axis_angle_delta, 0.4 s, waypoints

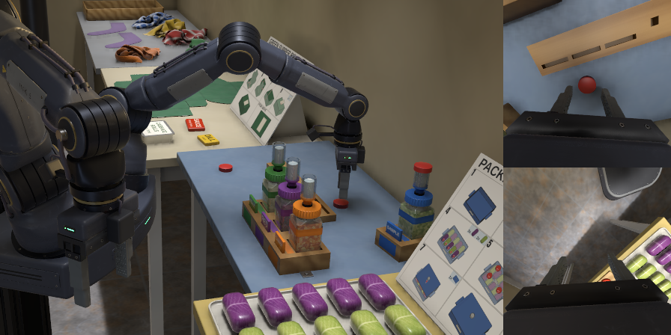R 353 -502 237, 0 0 -100, 24 97 0, 76. L 591 336 47, 0 0 -100, -17 98 0, 53. Base. Camera 727 -1217 742, -22 90 -39, 97 25 3

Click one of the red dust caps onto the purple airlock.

right position: 0.0 0.0 0.0
left position: -0.1 -0.1 -3.2; rotation: 0.80 -0.51 0.31 0.2
base: 0.0 0.0 0.0
